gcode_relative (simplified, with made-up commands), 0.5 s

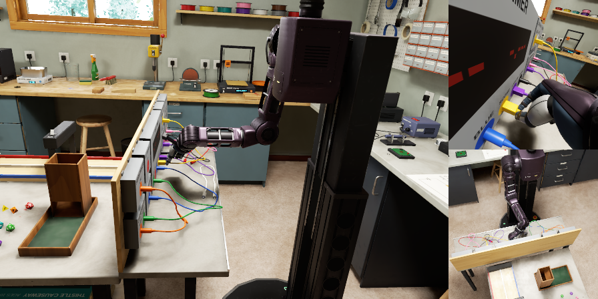R 460 -217 81, 46 -6 -88, -2 -100 6, 0, tips 12 33 104, 13 48 106, 5 36 55, -8 35 48, -18 34 44. Base. Camera 345 947 611, -8 -92 -38, -100 6 6

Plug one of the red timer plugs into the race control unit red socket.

G91 G1 X-19.9 Y8.7 Z31.0 A4.3 B-4.4 C5.6 S11.2
M100 (thumb) -0.4 -9.6 1.5
M100 (index) -1.0 10.2 1.6
M100 (middle) 0.1 -0.1 3.4
M100 (ring) 0.1 -0.5 3.0
M100 (little) 0.0 -0.5 1.5
M100 (base) -0.3 0.0 0.0
